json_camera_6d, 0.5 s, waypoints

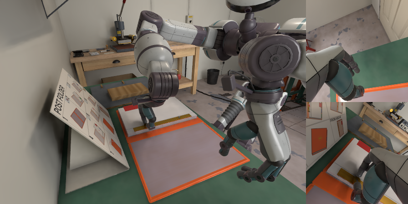R -25 101 696, 4 89 45, -39 -40 83, 7, tips 24 37 133, 27 74 136, 9 54 84. L 206 148 399, -28 67 69, -57 -69 45, 41, tips 22 -28 153, 30 -88 154, 6 -89 154. Base. Camera 434, -5 -89 -46
{"right": {"position": [-0.025, 0.101, 0.696], "rotation": [-0.918, 0.212, -0.336, -0.395, -0.400, 0.827], "gripper": 0.007, "thumb": [0.024, 0.037, 0.133], "index": [0.027, 0.074, 0.136], "middle": [0.009, 0.054, 0.084]}, "left": {"position": [0.206, 0.148, 0.399], "rotation": [-0.776, 0.269, -0.571, -0.567, -0.693, 0.445], "gripper": 0.041, "thumb": [0.022, -0.028, 0.153], "index": [0.030, -0.088, 0.154], "middle": [0.006, -0.089, 0.154]}, "base": [0.000, 0.000, 0.000]}

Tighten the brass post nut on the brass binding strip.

{"right": {"position": [-0.024, 0.104, 0.695], "rotation": [-0.995, -0.006, 0.103, 0.094, -0.454, 0.886], "gripper": 0.000, "thumb": [0.026, 0.051, 0.127], "index": [0.030, 0.059, 0.128], "middle": [0.009, 0.055, 0.083]}, "left": {"position": [0.206, 0.149, 0.399], "rotation": [-0.776, 0.270, -0.570, -0.567, -0.693, 0.444], "gripper": 0.040, "thumb": [0.022, -0.028, 0.153], "index": [0.030, -0.088, 0.154], "middle": [0.006, -0.089, 0.154]}, "base": [0.000, 0.000, 0.000]}
